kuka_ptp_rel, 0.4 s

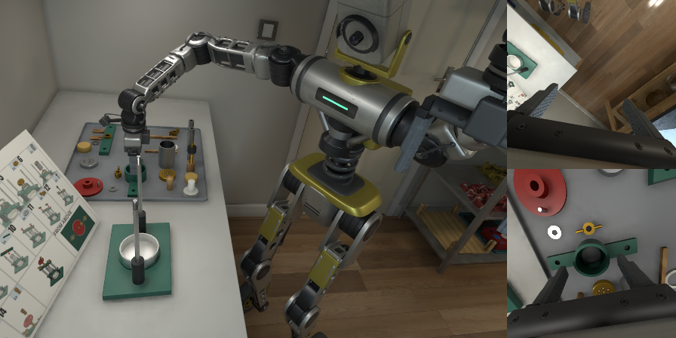R joints 66 76 -90 90 -96 67 48, 394 -456 67, 0 0 -100, -54 -84 0, 84. L joints -22 140 40 72 133 -108 16, 415 342 535, 0 0 -100, 0 100 0, 110. Torso joints 453. Base. Camera 813 385 739, -62 -53 -57, -72 67 17

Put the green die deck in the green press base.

R: PTP_REL {A1 -3.05, A2 -2.53, A3 -0.98, A4 -3.24, A5 -0.54, A6 -3.99, A7 -0.30}
